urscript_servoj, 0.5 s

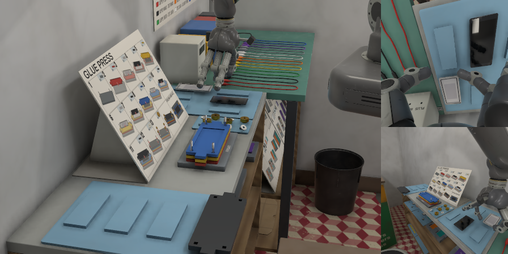R joints 43 59 27 77 -48 59 -118, 649 -298 57, 0 -2 -100, -8 100 -2, 53, tips 0 -39 162, 30 125 157, 0 37 164, -30 125 157. Torso joints 853. Base. Camera -162 1225 616, 49 -78 -39, -85 -52 -1
servoj([0.7492, 1.0331, 0.4685, 1.3455, -0.8292, 1.0303, -2.0542])
rq_move(167)
set_thumb([0.000, -0.039, 0.162])
set_index([0.030, 0.125, 0.157])
set_middle([0.000, 0.037, 0.164])
set_ring([-0.030, 0.125, 0.157])
set_torso([0.853])
set_base([0.000, 0.000, 0.0000])

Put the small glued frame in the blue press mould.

servoj([0.6582, 1.1370, 0.4913, 1.1252, -0.8770, 1.1617, -2.3143])
rq_move(166)
set_ring([-0.030, 0.125, 0.156])
set_base([0.000, 0.000, 0.0003])
